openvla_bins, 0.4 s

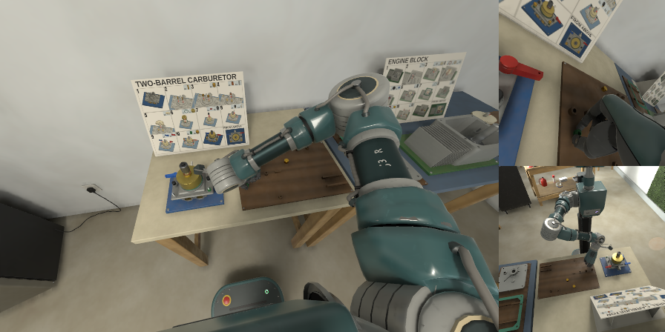R -8 68 620, 16 64 75, 34 -75 57, 0, tips 15 35 125, 16 57 126, 6 44 70, -9 40 62, -21 39 55. Base. Head -10 52. Camera 548, 0 -61 -79

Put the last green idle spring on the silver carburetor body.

127 115 110 128 124 123 0 128 128 128 128 127 128 128 128 127 127 129 127 127 129 127 128 128 128 128 128
